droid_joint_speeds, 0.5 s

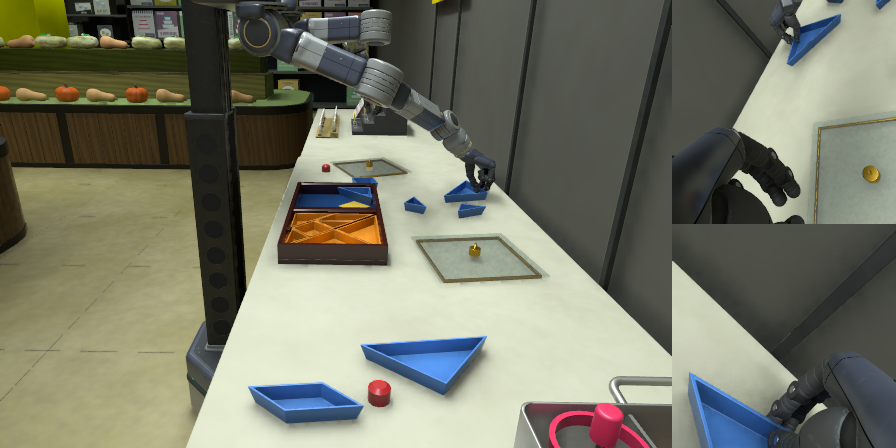R joints 9 68 -105 44 44 -31 57, 684 -44 22, 10 2 -99, 98 18 11, 0, tips 14 42 124, 24 53 126, 7 54 125, -10 40 59, -21 40 53. L joints -16 93 101 114 -64 -101 -134, 376 329 197, -6 5 -100, -81 58 8, 14, tips 15 -33 124, 23 -61 125, 7 -62 126, -10 -40 66, -22 -39 59. Torso joints 632. Base. Camera 281 -1441 445, -2 93 -36, 100 2 1

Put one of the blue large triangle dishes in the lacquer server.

[0.09, 0.12, 0.01, 0.22, 0.04, -0.14, 0.01, 1.00, 0.000, 0.000, 0.000, 0.000, 0.000, 0.000, 0.000, 0.000, 0.000, 0.000, 0.003, -0.005, -0.001, 0.003, -0.006, 0.00, 0.01, -0.01, 0.00, -0.01, -0.01, 0.00, 0.86, 0.000, 0.000, 0.000, 0.000, 0.000, 0.000, 0.000, 0.000, 0.000, 0.000, 0.000, 0.000, 0.000, 0.000, 0.000, -0.004, 0.000, 0.000, 0.000]
